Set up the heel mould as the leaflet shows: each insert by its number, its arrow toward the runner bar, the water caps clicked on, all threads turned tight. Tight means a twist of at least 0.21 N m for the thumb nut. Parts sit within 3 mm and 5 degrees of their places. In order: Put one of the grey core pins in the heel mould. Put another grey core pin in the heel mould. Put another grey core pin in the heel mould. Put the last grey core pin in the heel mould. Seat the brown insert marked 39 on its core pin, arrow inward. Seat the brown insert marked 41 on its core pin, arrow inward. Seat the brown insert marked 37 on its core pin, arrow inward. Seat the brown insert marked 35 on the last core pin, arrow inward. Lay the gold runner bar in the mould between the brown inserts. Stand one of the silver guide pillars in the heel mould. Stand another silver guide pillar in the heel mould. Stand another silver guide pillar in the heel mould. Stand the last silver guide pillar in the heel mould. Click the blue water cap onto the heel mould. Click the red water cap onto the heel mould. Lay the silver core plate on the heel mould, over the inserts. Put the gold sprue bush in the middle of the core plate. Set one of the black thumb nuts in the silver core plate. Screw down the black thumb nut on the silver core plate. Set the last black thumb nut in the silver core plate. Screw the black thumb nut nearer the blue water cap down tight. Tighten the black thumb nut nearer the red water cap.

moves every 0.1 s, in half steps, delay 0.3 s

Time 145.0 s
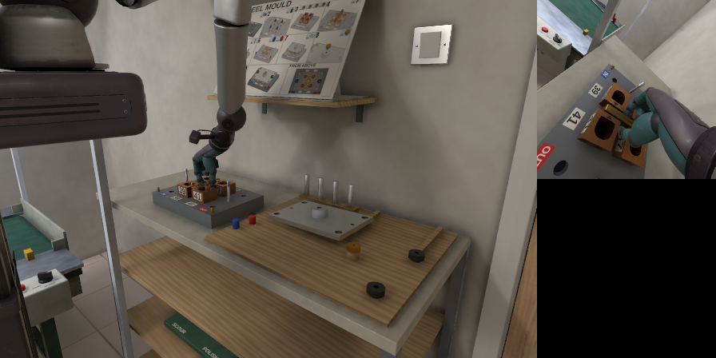C517 R455574495503600504425499566010t515529624i515566625m507543570r490541561l478540555e484443440

R499454498m499500502r500500502
R499464498m499500502l500500501
Rm500501502r500501501
Rr500501501
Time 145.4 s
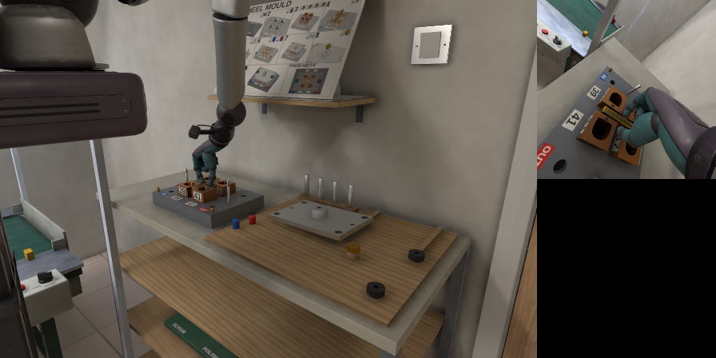C517 R455570495503600504425499566011t515528624i515567625m507542572r490539564l479539559e483440439

Rm500501501
hold
hold
Rt500498501i500501501m500500501
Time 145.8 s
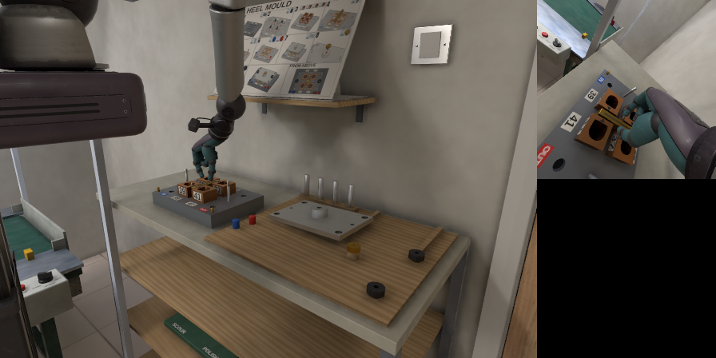C517 R455567495503600504425499566012t515528624i515567625m506543574r490540566l478539560e482436439

Rt500490502i500511502m499501510
Rt500476502i502524502m498514535
Rt500467499i504529499m499537547
Rt501470497i504527497m499558539
Rt501481497i507517497m502545518
Rm502527502
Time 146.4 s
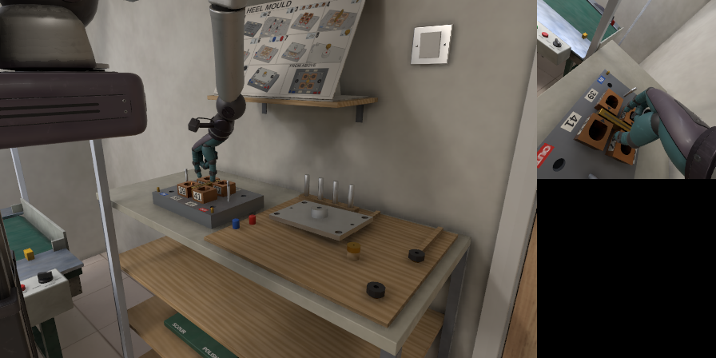C517 R455567495503600504425499566038t515513626i516584628m505548597r490540566l478539560e482436439

Rm501512499
Rm500507500
hold
R508482493502502499500t500511501i500485501m500488500e509490487
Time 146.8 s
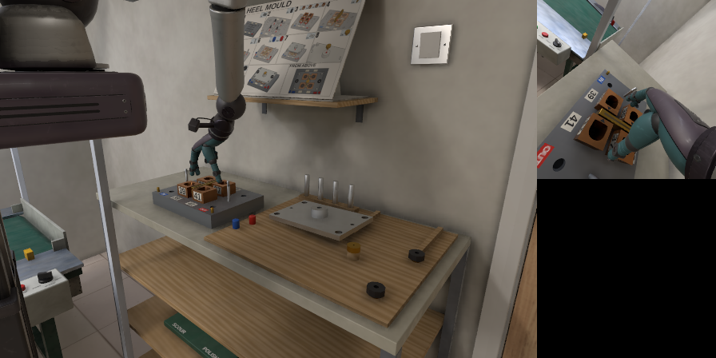C517 R455567495503600504425499566096t515488623i524605624m506601625r490540566l478539560e482436439

R521458487502506501500m500488500e509466474
R549448475503514503500t499514501i500487500m500489500e522458456
R582462461504522505500t499512500i500489500m500488500e541470442
R610484448504530505500t500513500i500488500m500488500e561490432
